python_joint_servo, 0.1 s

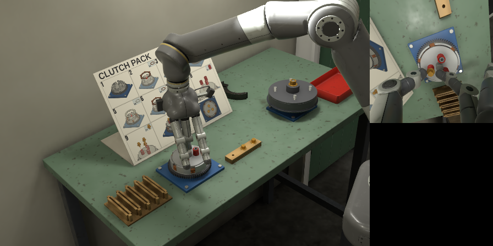R joints -13 25 -5 88 -20 79 -152, 633 89 97, 0 0 -100, -72 69 0, 18, tips 0 -22 176, 30 119 162, 0 19 178, -30 125 157. Torso joints 622. Base. Camera 56 1055 897, 42 -72 -55, -88 -46 -7
arm.servo_j([-0.218, 0.444, -0.088, 1.530, -0.346, 1.377, -2.645])
arm.gripper.move(0.018)
arm.move_thumb(0.000, -0.022, 0.176)
arm.move_index(0.030, 0.119, 0.162)
arm.move_middle(0.000, 0.019, 0.178)
arm.move_ring(-0.030, 0.125, 0.157)
torso.move(0.622)
base.move(0.000, 0.000, 0.000)

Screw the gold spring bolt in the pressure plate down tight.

arm.servo_j([-0.207, 0.444, -0.073, 1.528, -0.354, 1.379, -2.863])
arm.move_thumb(0.000, -0.022, 0.175)
arm.move_index(0.030, 0.124, 0.157)
arm.move_ring(-0.030, 0.124, 0.157)
